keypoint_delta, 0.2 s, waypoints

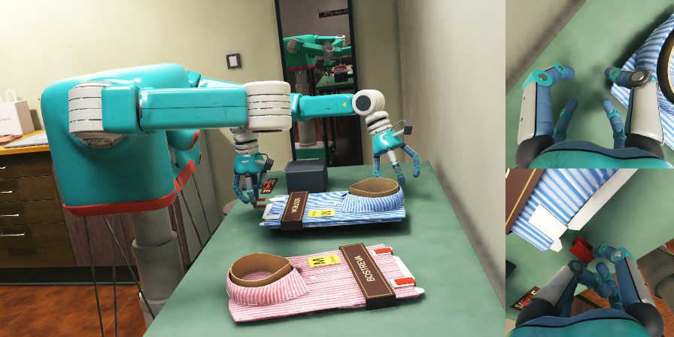R -49 400 1148, 0 100 0, -98 1 18, 0, tips 0 23 85, 13 0 123, 0 22 123, -14 0 123. L 332 391 1134, 25 90 -36, -28 -29 -92, 56, tips 0 35 123, 35 0 123, 0 -34 123, -35 0 123. Base. Camera 1302, -4 27 96, 99 13 0

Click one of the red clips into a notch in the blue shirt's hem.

R506499498502501501502501501t500500500i493500497m500499500r507500497 L500519501502501505500498496t500500500i500500500m500500500r500500500 B500500500
